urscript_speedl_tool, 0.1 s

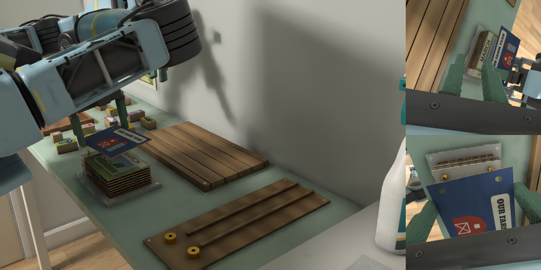R -249 385 938, 10 100 2, 75 -9 66, 103. L -124 286 1055, 6 77 -64, -62 -47 -63, 24. Base. Camera 1278, -2 39 92, 100 5 0

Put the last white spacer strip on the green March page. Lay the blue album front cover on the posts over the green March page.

speedl(in_tool([0.013, -0.004, 0.075, 0.22, 0.12, 0.31]), a=5) # right
rq_move(29) # right
speedl(in_tool([-0.005, -0.002, -0.002, 0.00, 0.00, 0.00]), a=5) # left
rq_move(200) # left
set_base([0.000, 0.000, 0.00])
